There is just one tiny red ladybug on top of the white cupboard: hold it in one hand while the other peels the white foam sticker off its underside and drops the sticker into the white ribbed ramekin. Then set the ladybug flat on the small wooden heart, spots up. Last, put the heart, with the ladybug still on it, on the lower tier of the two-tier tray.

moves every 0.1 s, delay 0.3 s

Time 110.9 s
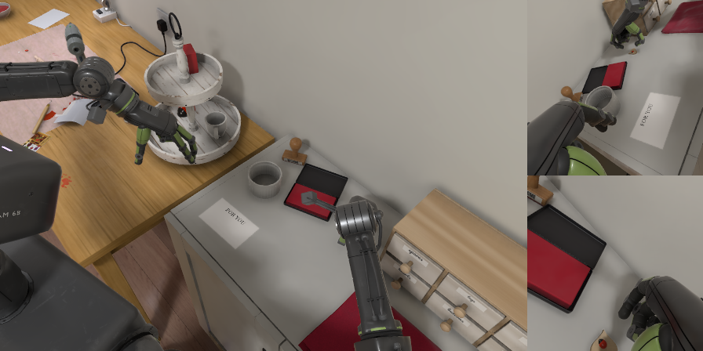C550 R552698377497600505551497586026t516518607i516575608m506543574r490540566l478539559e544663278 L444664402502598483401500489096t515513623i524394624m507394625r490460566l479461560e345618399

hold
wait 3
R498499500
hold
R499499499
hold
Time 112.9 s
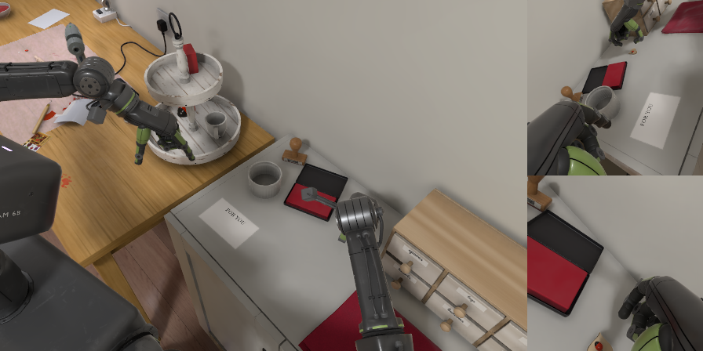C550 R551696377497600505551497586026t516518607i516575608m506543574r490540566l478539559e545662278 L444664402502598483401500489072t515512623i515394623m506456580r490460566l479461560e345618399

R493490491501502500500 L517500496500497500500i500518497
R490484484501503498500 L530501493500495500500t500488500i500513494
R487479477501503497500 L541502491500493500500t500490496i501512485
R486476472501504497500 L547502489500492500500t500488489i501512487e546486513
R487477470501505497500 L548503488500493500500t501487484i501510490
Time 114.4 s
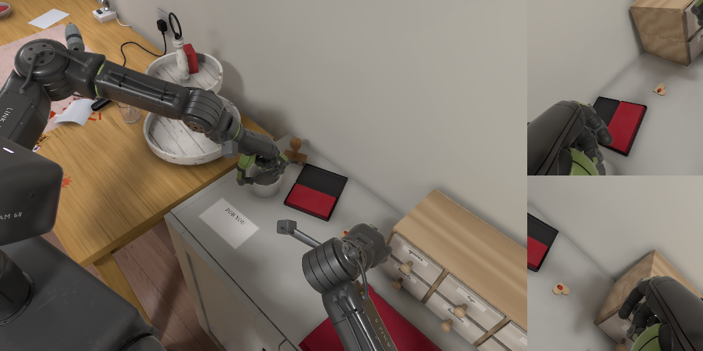C550 R547673341514598510566483573026t516518607i516575608m506543574r490540566l478539559e548648249 L502669390506598483408499461025t516481607i516426608m507456574r490460567l479461560e400609404

R521492471501504498500 L544508488500493500500
R519493469501503498500 L545507488501493500500e546520473
R515495467501503498500 L546508488501494499500e544532471
R509495465501503498500 L545510488500494499500e542539466
R504496469 L536511490500495499500e536532466
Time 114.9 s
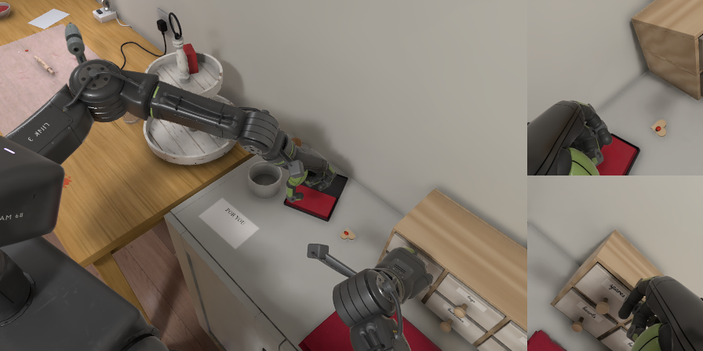C550 R560668326520597511571478567026t516518607i516575608m506543574r490540566l478539559e543629230 L528674384508598484414498450024t516480606i516426608m506456574r490460567l479461560e426613394

R501496476500501499500 L526510492500496499500
R498497486 L515505496e515513479
L505501499501499499500e507509490
hold
hold
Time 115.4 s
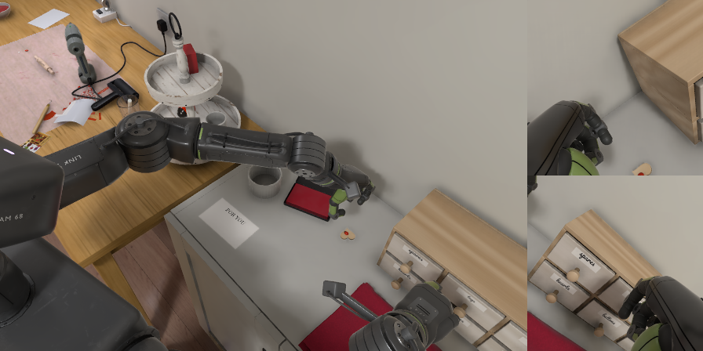C550 R565667311523597511572475565026t516518607i516575608m506543574r490540566l478539559e529606216 L549679378510598484418499442024t516480606i516426608m506456574r490460567l479461560e446628377

L498500500500500500500
R499499499
R499499499e499504498 L498499499
R499504499e500509499 L498504499e501505498
R498513500e500514500 L498513500e501512498
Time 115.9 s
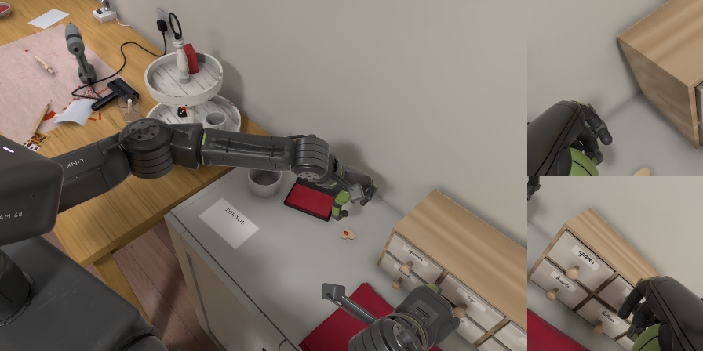C550 R564667310523597511572475565026t516518607i516575608m506543574r490540566l478539559e528604216 L549680378510598485419499442024t516480606i516426608m506456574r490460567l479461560e447630375

R499520500e501520501 L498520500e502520498
R498523500e501522501 L498524500e502524498
R499521500e501520500 L499521500e502522498
R498518500e500519500 L499517500e502519498
R498517500e500519500 L498517499e501519498
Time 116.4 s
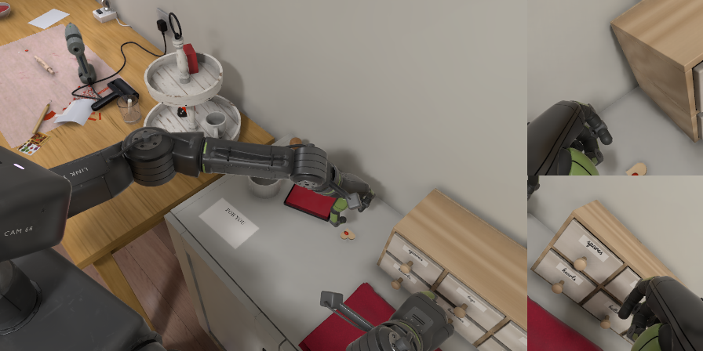C550 R565674310523597511572475565026t516518607i516575608m506543574r490540566l478539559e528611215 L549687378510598485419499442024t516480606i516426608m506456574r490460567l479461560e447635375

R498516500e499517500 L498516499e501518498
R499515500e498518500 L498515500e501517498
R499511500e497516499 L499510500e502515498
L499503500
hold
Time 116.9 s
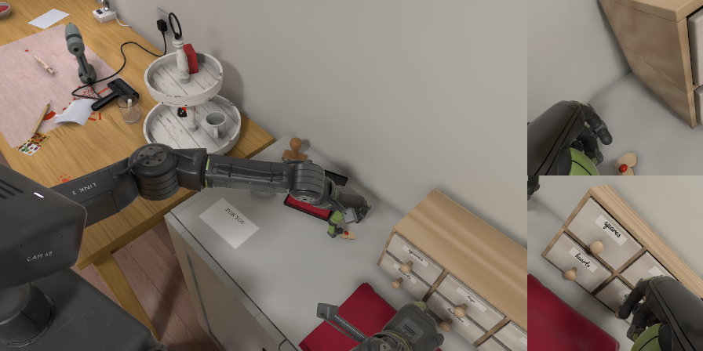C550 R564685310523597511572475565026t516518607i516575608m506543574r490540566l478539559e529621216 L549698378510598485419499442024t516480606i516426608m506456574r490460567l479461560e447646375

hold
hold
hold
L498502500
L498505500
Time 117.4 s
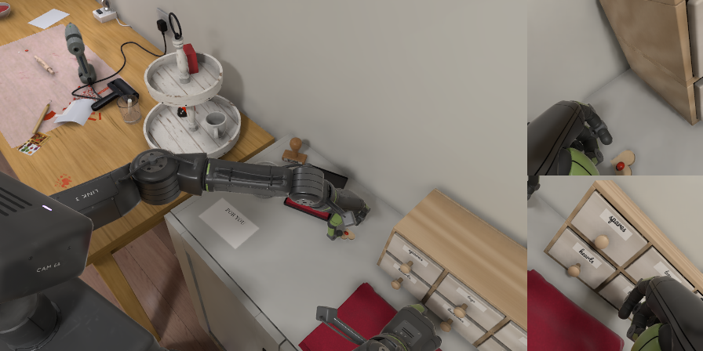C550 R564687310523597511572475565026t516518607i516575608m506543574r490540566l478539559e528625215 L549699378510598485419499442024t516480606i516426608m506456574r490460567l479461560e447650375

L498509501
L498511501
L499509501
L499506501
L498503500
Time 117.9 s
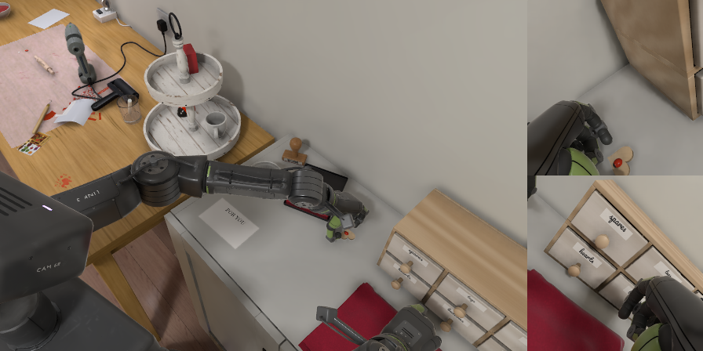C550 R564687310523597511572475565026t516518607i516575608m506543574r490540566l478539559e528625215 L549703378510598485419499442024t516480606i516426608m506456574r490460567l479461560e447652375

hold
hold
L499499500
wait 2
L499500499
hold
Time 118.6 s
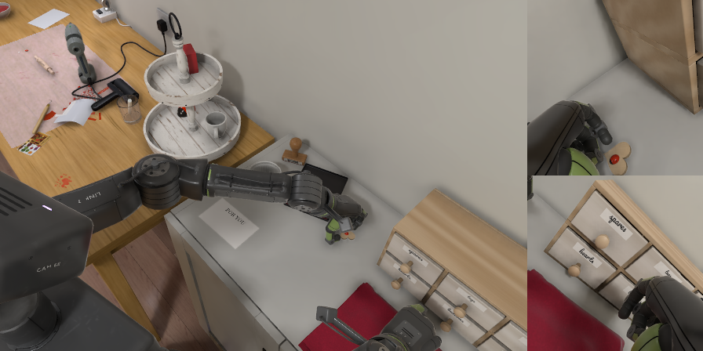C550 R564687310523597511572475565026t516518607i516575608m506543574r490540566l478539559e528625215 L549706379510598485419499442024t516480606i516426608m506456574r490460567l479461560e447654375

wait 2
Lt501496500i501505500
L499499499
hold
L499499499t500497500i500505500
Li500505500
Lt500498500
Lt500501500i500501500
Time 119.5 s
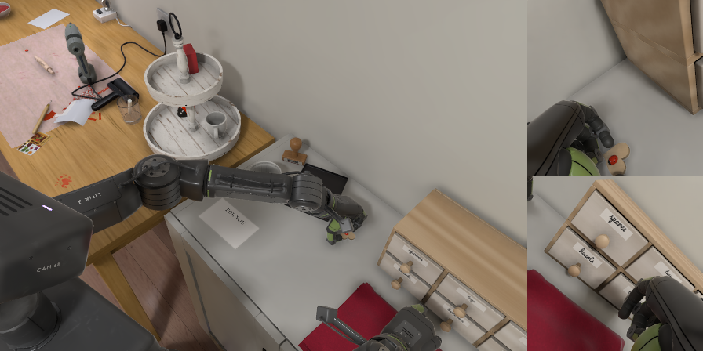C550 R564687310523597511572475565026t516518607i516575608m506543574r490540566l478539559e528625215 L549706379510598485419499442018t517476606i517431607m506456574r490460567l479461560e447654375

L498498500t500499499i500502499m500500498r500500497l500499498
L498497500m500500497l501500497
L498495500t500497499i500504499r500500497
L499493500m501500497r500500497l501500497
L499492500t500498500i500503499m501500497r500500497
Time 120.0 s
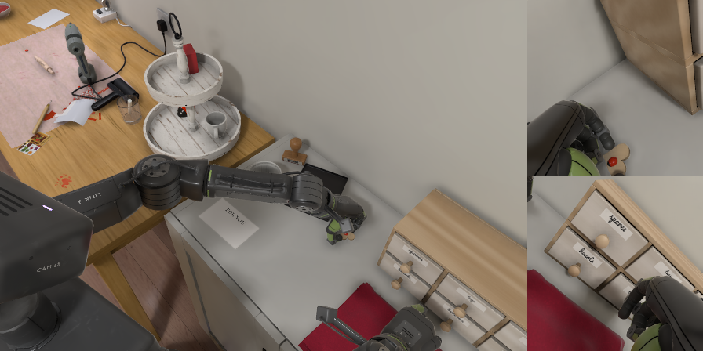C550 R564687310523597511572475565026t516518607i516575608m506543574r490540566l478539559e528625215 L549706378510598485419499442015t517476606i517434607m506456573r490460565l479461559e447654375

L499491500m500500497
L498493500r499499498l500499499
L498496500t500499499
hold
hold
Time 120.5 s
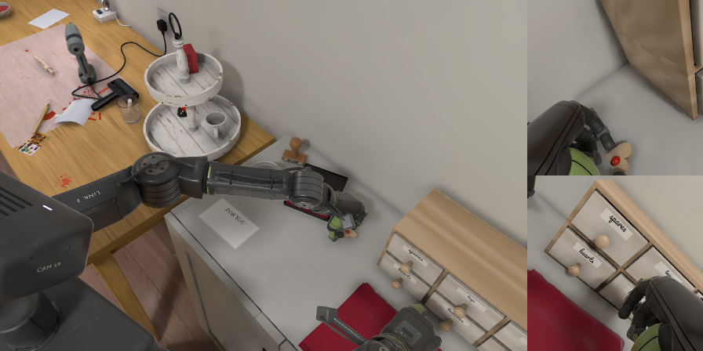C550 R564687310523597511572475565026t516518607i516575608m506543574r490540566l478539559e528625215 L549702379510598485419499442014t517474607i517434608m506456568r490460561l479461555e447652375

L499500500
L499502499
L499503499
L498503500
L498503500
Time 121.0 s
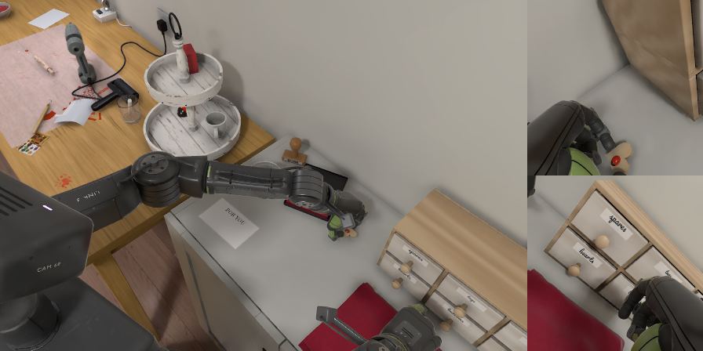C550 R564687310523597511572475565026t516518607i516575608m506543574r490540566l478539559e528625216 L549702379510598485419499442014t517474607i517434608m506456568r490459560l479460555e447652375

L498502500
L499501499
hold
hold
L498499500
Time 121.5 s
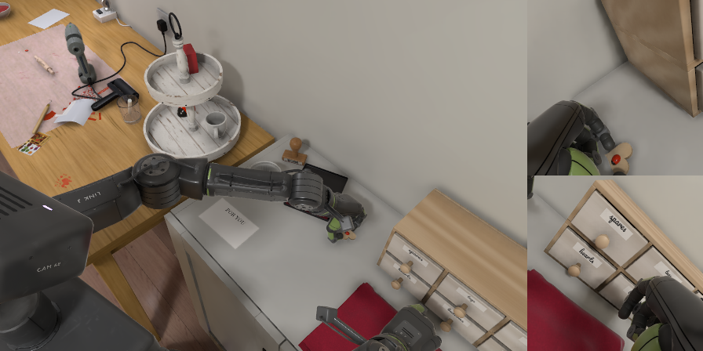C550 R564687310523597511572475565026t516518607i516575608m506543574r490540566l478539559e528625215 L549704379510598485419499442014t517474607i517434608m506456568r490459560l479460555e447653375

hold
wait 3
L499499500501500499500i500502500
L498499500502500498500t500501500i500501500
L498499500t500502500i500498500
Lt499505500i499495499
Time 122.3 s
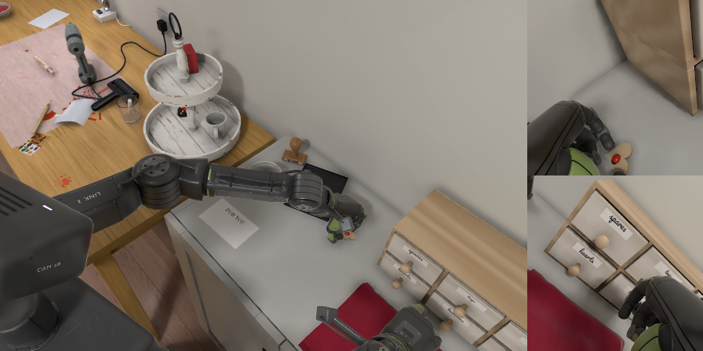C550 R564687310523597511572475565026t516518607i516575608m506543574r490540566l478539559e528625215 L549705379510598485419499442014t517474607i517434608m506456568r490459560l479460555e447653375

L499500500t499505500i499492500m500500502r500500501l500500501
L499501499i499494500m500500504r500500502l500501502
Lm500500505r500499503l500501504
Lr500499503
Lm500500502r500500502
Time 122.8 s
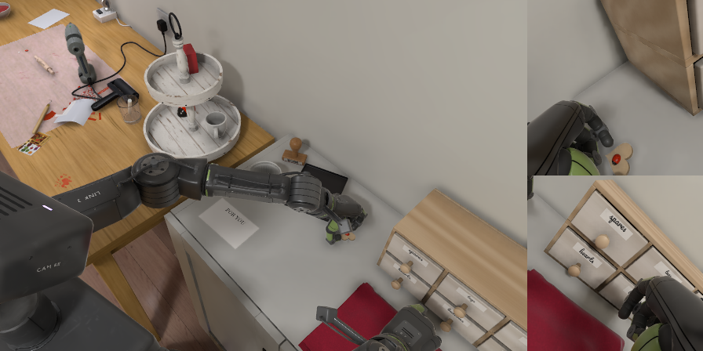C550 R564687310523597511572475565026t516518607i516575608m506543574r490540566l478539559e528625215 L549705379511598487419501442022t516479606i517428608m506456569r490459561l479460555e447653376

Lm500500501r500500502l501500502
Lm500500501
Lr500501501
Lr500501501
L498498501
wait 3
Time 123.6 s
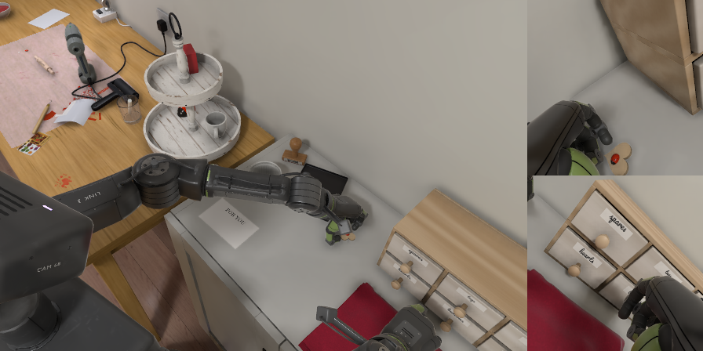C550 R564687310523597511572475565026t516518607i516575608m506543574r490540566l478539559e528625215 L549706379511598487419501442024t516480606i516426608m506456574r490460566l479461560e447654375

hold
L499500499
hold
hold
L498500500
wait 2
L499500499500499500500
L500499498
L500499498500500501500t501495500i501505500
hold
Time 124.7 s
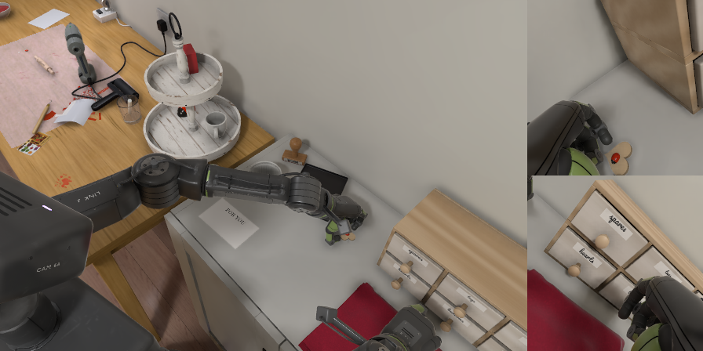C550 R564687310523597511572475565026t516518607i516575608m506543574r490540566l478539559e528625215 L549706379511598486419501442023t517480606i516426608m506456574r490460566l479461560e447654376

Li501505500
L498500499i500505500
Lt500498500i500505500
Lt500503501i500501500
Lt499501500i500502499m500500499r500500499l500500499
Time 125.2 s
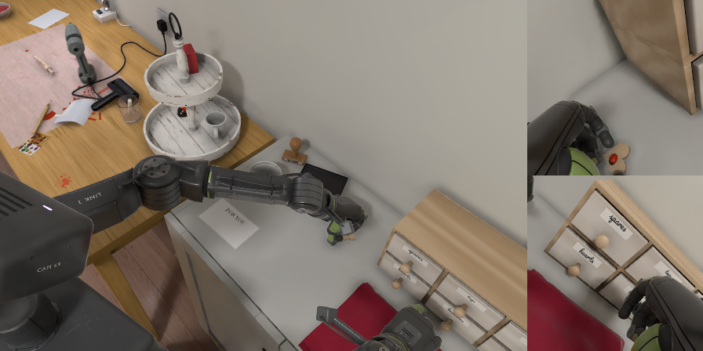C550 R565687310523597511572475565026t516518607i516575608m506543574r490540566l478539559e528625215 L549706378510599486419500441017t517475606i517431608m506456574r490460566l479461560e447654374

Lt500499499i501503498m500500497r500500497l500500497
hold
Lt500496499i501504499m500500497r500500497
L499499500m500500497r500500497l501499497
Lm500500497
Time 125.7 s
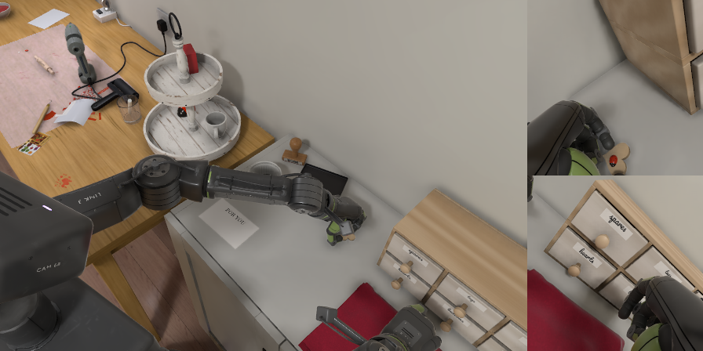C550 R564687310523597511572475565026t516518607i516575608m506543574r490540566l478539559e528625215 L549706378510599486419500441016t517476606i517434607m506456573r490460565l479461559e447654375

Li500504499m500500497r500500497
Lm500500497r500499497l500500498
hold
Lm500499497l500499498
hold
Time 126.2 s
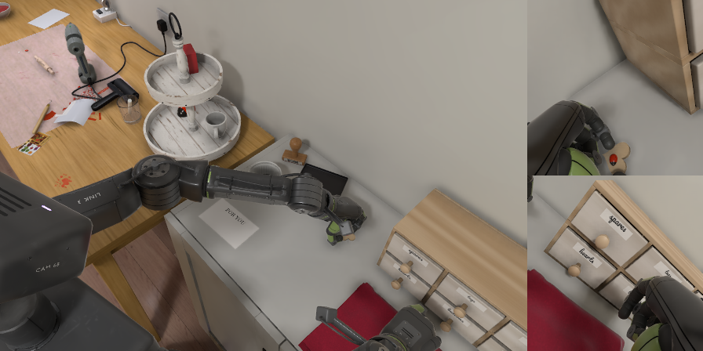C550 R564687310523597511572475565026t516518607i516575608m506543574r490540566l478539559e528625215 L549706378510599486419500441014t517474606i518433608m506456568r490460560l479460555e447654375

Lr500499499
hold
hold
L499499500
L499497500
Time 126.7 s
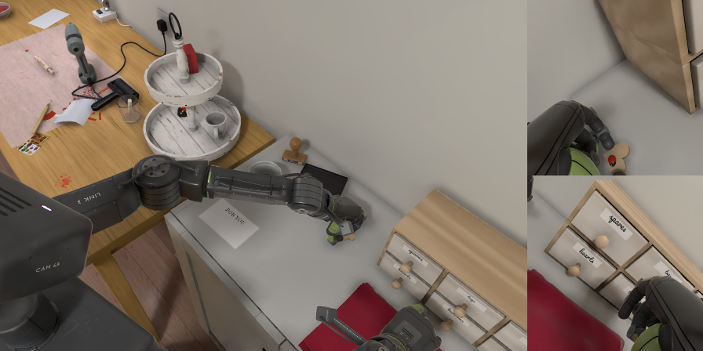C550 R564687310523597511572475565026t516518607i516575608m506543574r490540566l478539559e528625215 L549706378510599486419501442015t517474606i517433608m506455564r490459558l479459553e447654375

L499495500
L499493500t500499499i501503499m500500501
L499491500t500500499m500500502r500500501l500500501
L498490500r500500502
L498493500i500503499m500501502l500501502
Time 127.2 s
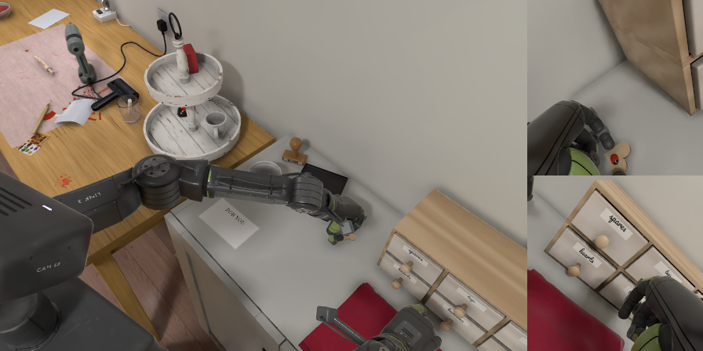C550 R565687310523597511572475565026t516518607i516575608m506543574r490540566l478539559e528625215 L549705378510599486419500441014t517474606i517433608m506455564r490458557l479459552e447653375

Lm500501502r500500502
hold
hold
L496498497
L493496495
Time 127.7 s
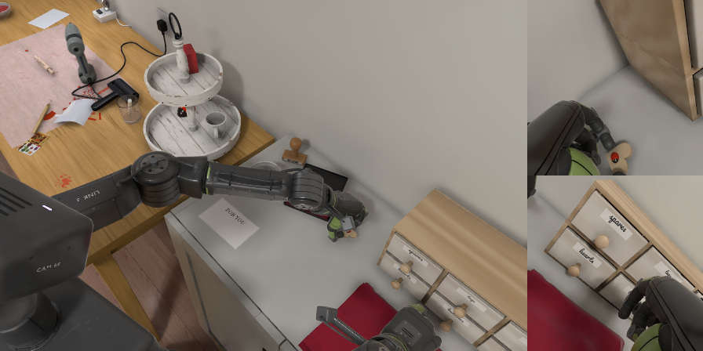C550 R564687310523597511572475565026t516518607i516575608m506543574r490540566l478539559e528625215 L549702378510599486419500441014t517474606i517434608m506456567r490458560l478460554e447652375

L485493491
L476490488
L465488486500499500500e477488527
L456489488500497500500e472484528
L451490493500496500500
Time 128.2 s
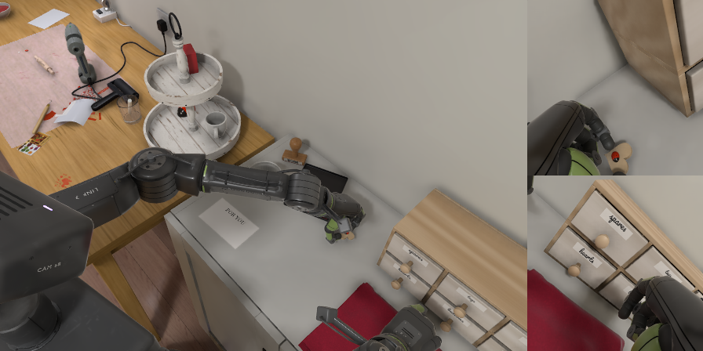C550 R565687310523597511572475565026t516518607i516575608m506543574r490540566l478539559e528625215 L546701376510599486419501441014t517474606i517434608m506456568r490458560l478460554e445651378

L449492498499495501500t500498500i501504499
L449493503499494501500m500500499r500500499
L449494507499494501500t500497499i501505499m500499498l500499499
L450495511500494501500t500496498r500500498l500499498e463494520
L451496514500494501500m500499498e461493518
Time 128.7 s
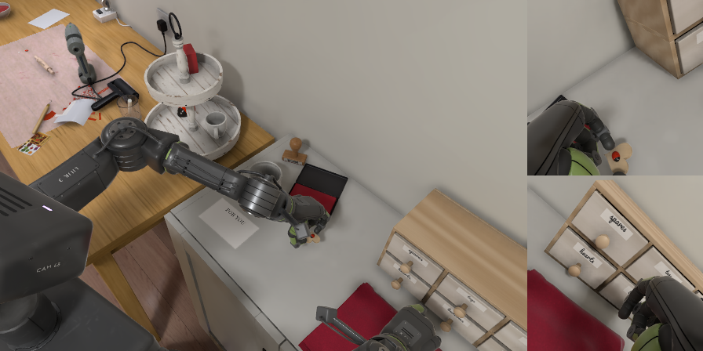C550 R564687310523597511572475565026t516518607i516575608m506543574r490540566l478539559e528625215 L524696371512598487423501437014t518475606i517434608m506456568r490458560l478460554e429645394

L452497517500494501500e459494516
L452498519499494501500i501506497r499499499e457499514
L453497520499494501500e456497511
L453498522500494501500
L454499523500494500500
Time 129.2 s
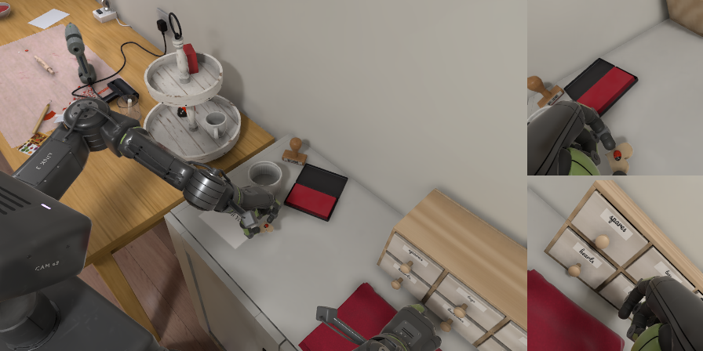C550 R564687310523597511572475565026t516518607i516575608m506543574r490540566l478539559e528625215 L497694377513599489430501428014t518474606i518434609m506455565r490458558l478459553e408642404

L456498525500494500500
L457498525500494501500e452498499
L457498526500494501500t500498499e452497495
L458498527500494501500t499499499i500504498m500501501r500501501
L458499529500494500500l501500501
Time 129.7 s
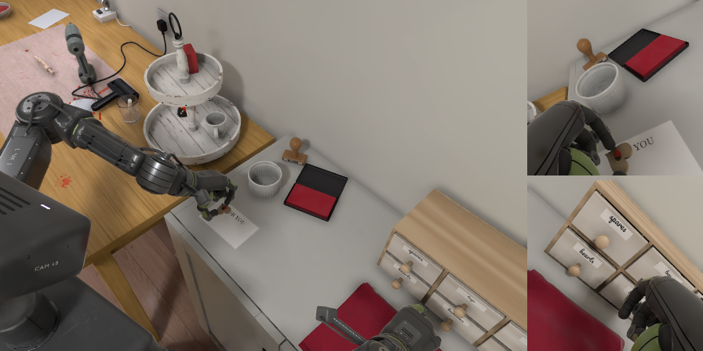C550 R564687310523597511572475565026t516518607i516575608m506543574r490540566l478539559e528625215 L473693389515598490439501421014t518474607i518434609m506455565r490457558l478459553e381642408

L459499530500494500500m500501502r500501502l501501502
L460499530500494501500
L461499532500494501500e460501482
L462499533500494500500
L462499534500494500500
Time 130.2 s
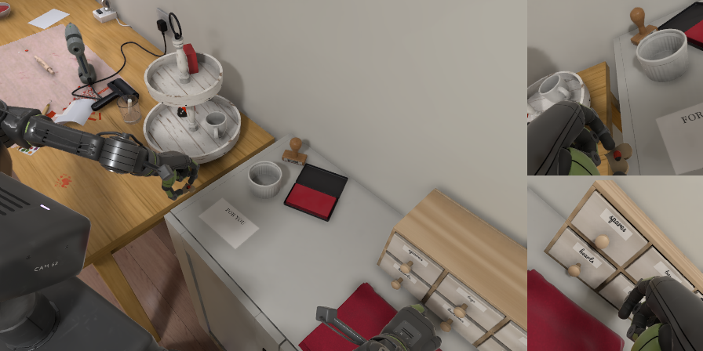C550 R564687310523597511572475565026t516518607i516575608m506543574r490540566l478539559e528625215 L450693404515598491449500414014t517474607i517434608m506456566r490458559l478459553e354643403

L463500533500494500500
L464499534500494500500
L465499536500494501500
L467499538500494501500
L469499539500493500500
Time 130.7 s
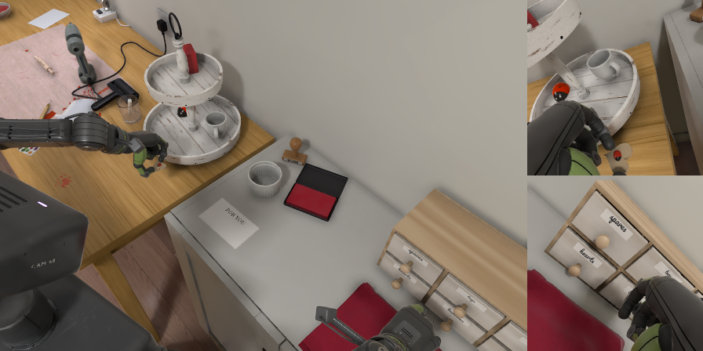C550 R564687310523597511572475565026t516518607i516575608m506543574r490540566l478539559e528625216 L429692422516598493458500409014t517474607i517434608m506456567r490459560l479460554e335645393

L473500539501493500500
L478500538501494500500
L486501530
L493501520
L498500509m500500501
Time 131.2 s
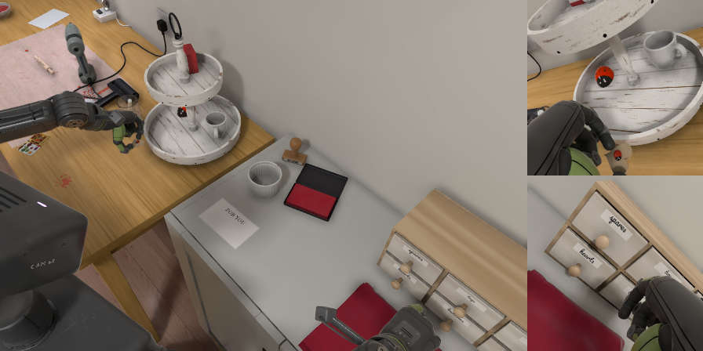C550 R564687310523597511572475565026t516518607i516575608m506543574r490540566l478539559e528625216 L411692442516599494470500405014t517474607i517434608m506456567r490459560l479460554e327646387

hold
L501499500
hold
hold
hold
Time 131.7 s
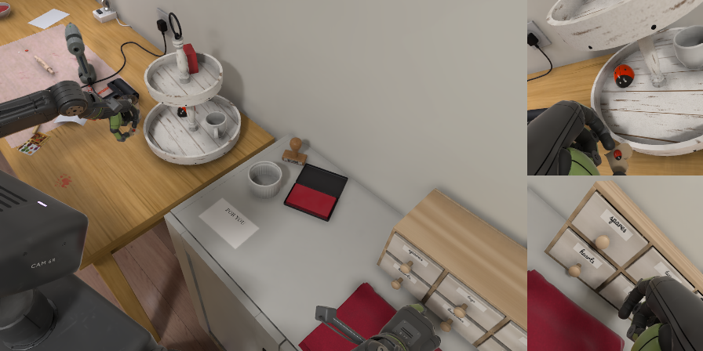C550 R564687310523597511572475565026t516518607i516575608m506543574r490540566l478539559e528625216 L407693452517599495472500404014t517474607i517434608m506456568r490459560l479460554e329646388

L501500500
hold
L501500500
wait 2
L502502502
L504505506499500499500
L508509512498500497500
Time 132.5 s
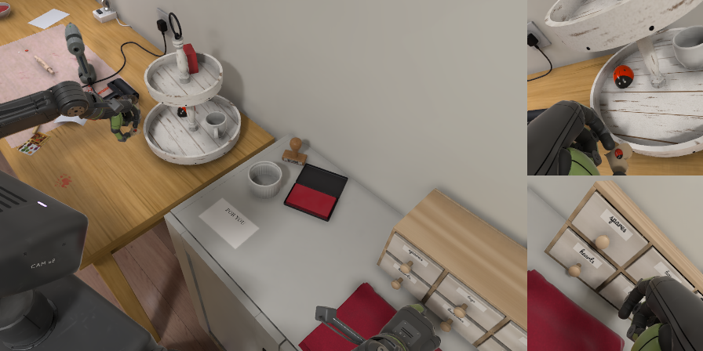C550 R564687310523597511572475565026t516518607i516575608m506543574r490540566l478539559e528625216 L407693452516599495472500404014t517474607i517434608m506456568r490459560l479460554e329646388

Re499500500 L511511516498499496500e512499510
L517511518499499497500
L521510519501500498500
L522511517501500498500
L521510515502499498500
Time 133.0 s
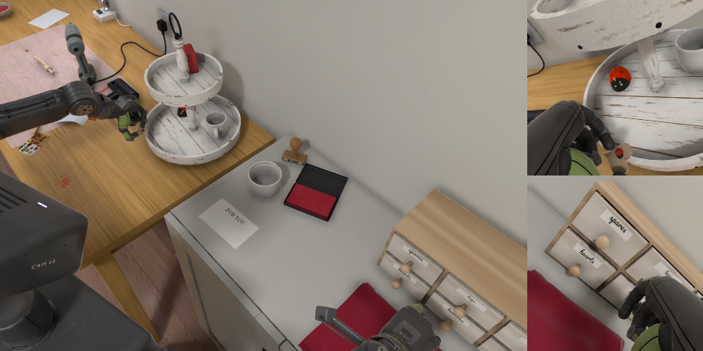C550 R564687310523597511572475565026t516518607i516575608m506543574r490540566l478539559e528625216 L411697457520598493473499404014t517474607i517434608m506456568r490459560l479460554e333647391

L519508512503499498500
L518508510503500499500
L516509507502500500500
L514510505502500500500
L510512502501499501500
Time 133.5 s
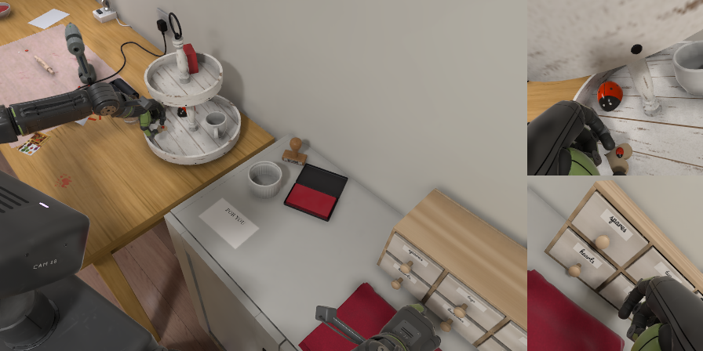C550 R564687310523597511572475565026t516518607i516575608m506543574r490540566l478539559e528625216 L423703466524597496473502404014t517474607i517434608m506456568r490459560l479460554e343648398

L507513499499499502500e510500505
L503510499498500502500
L500505499498500502500
hold
L499500499
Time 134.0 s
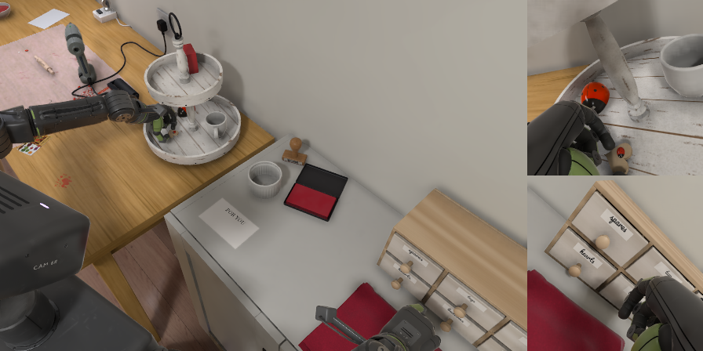C550 R564687310523597511572475565026t516518607i516575608m506543574r490540566l478539559e528625216 L429709468522598497474502403014t517474607i517434608m506456568r490459560l479460554e350650402

hold
hold
hold
hold
L499499500
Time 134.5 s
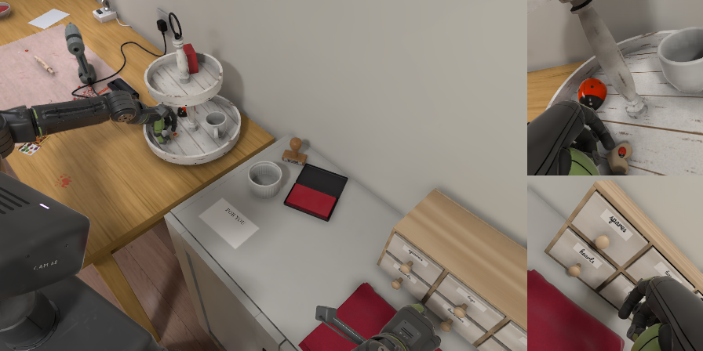C550 R564687310523597511572475565026t516518607i516575608m506543574r490540566l478539559e528625216 L429710467520598495474501403014t517474607i517434608m506456568r490459560l479460554e351650402

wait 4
L499501499
L499502499
L500503500
L500503500
L500503499
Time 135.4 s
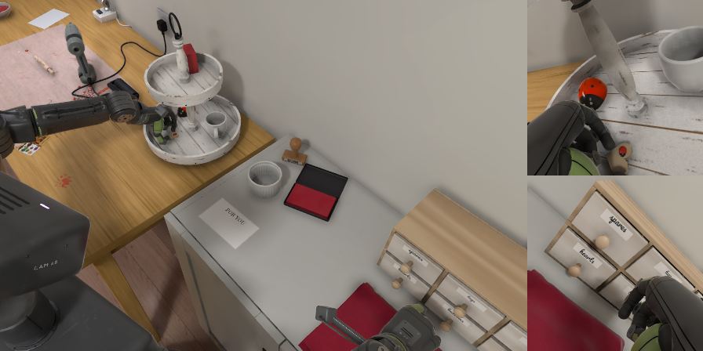C550 R564687310523597511572475565026t516518607i516575608m506543574r490540566l478539559e528625216 L428711467520598495474501403014t517474607i517434608m506456568r490459560l479460554e351650402

L499503499
L500499500
hold
L500499500
hold
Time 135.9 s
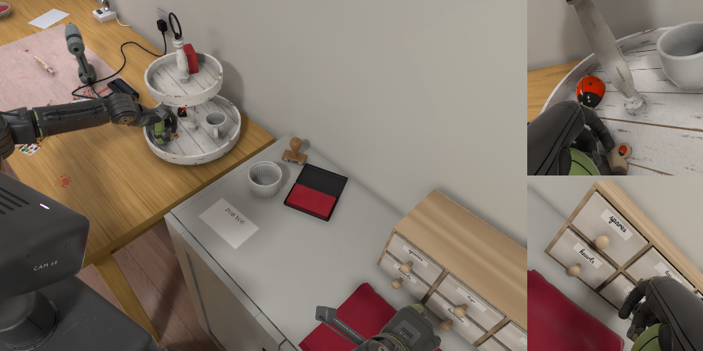C550 R564687310523597511572475565026t516518607i516575608m506543574r490540566l478539559e528625216 L428712467520598495474501403014t517474607i517434608m506456568r490459560l479460554e351651402

hold
hold
Li501503499
Lt500499500i500501500
Lt500501500i500499500
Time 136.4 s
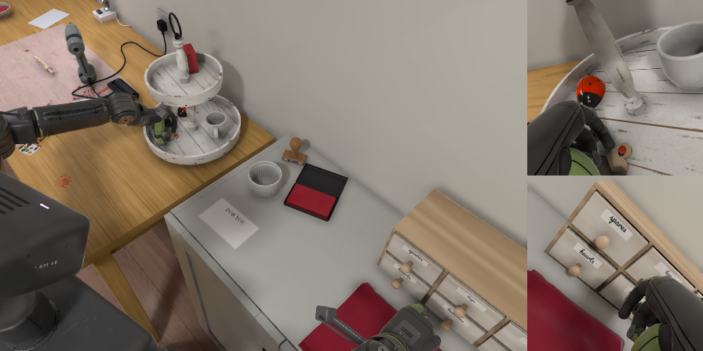C550 R564687310523597511572475565026t516518607i516575608m506543574r490540566l478539559e528625216 L429712467520598495474501403014t517474607i517434608m506456568r490459560l479460554e352650402

Lt499504500i499497500
L499500500t499506501i499494500
Lt499504500i499494500m500500503r500500502l500500502
Lt500502500m500500504l500501504
Li500499499m500500505
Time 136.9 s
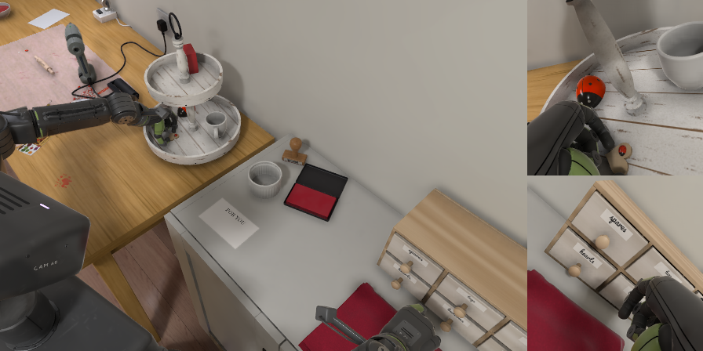C550 R564687310523597511572475565026t516518607i516575608m506543574r490540566l478539559e528625216 L429712467520598495474501403017t517476607i517432608m506456568r490459560l479460554e352650402

Lr500500502
Lm500500502r500500502l501500502
Lm500500501r500500502
Lr500500502
L500498499
L500496499
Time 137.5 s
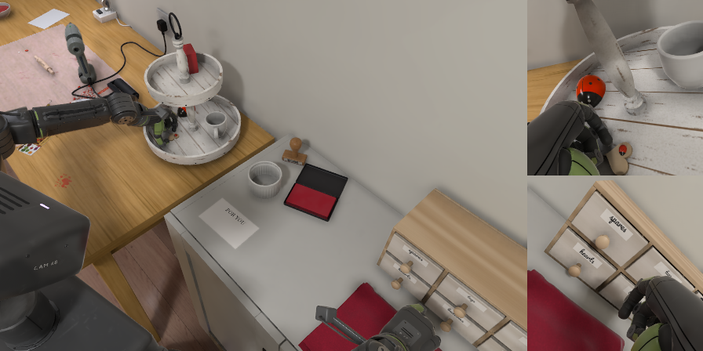C550 R564687310523597511572475565026t516518607i516575608m506543574r490540566l478539559e528625216 L428712468520598495474501403022t517479607i517428607m506456574r490459564l479461559e351651402

L500493500501500499500r500501501
L500490501502501498500
L499488501503501497500
L495486500
L490485499
L486485496499500499500
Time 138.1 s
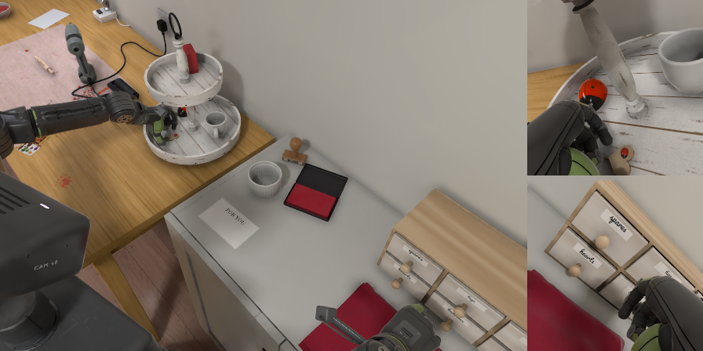C550 R564687310523597511572475565026t516518607i516575608m506543574r490540566l478539559e528625216 L429710468521598497474502404022t517479607i517428607m506456574r490459566l479461560e351650402

L483487493498500499500
L480488490497500501500
L479489487497501502500
L478488484498501502500
L476488481
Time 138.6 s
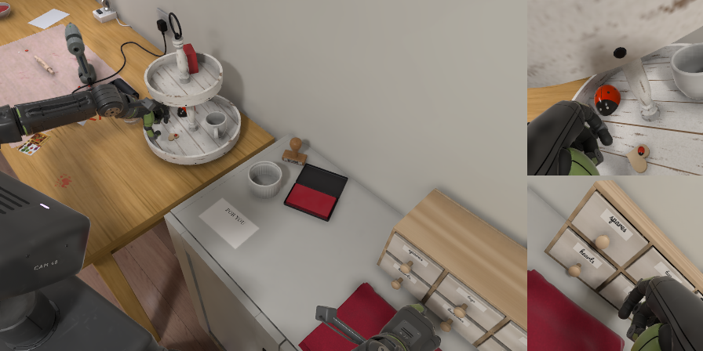C550 R564687310523597511572475565026t516518607i516575608m506543574r490540566l478539559e528625216 L423703466524597497473503404022t517479607i517428607m506456574r490460566l479461560e344648399

L474486478499500501500
L473483475499501502500
L474480473500501501500
L475478472
L476475473
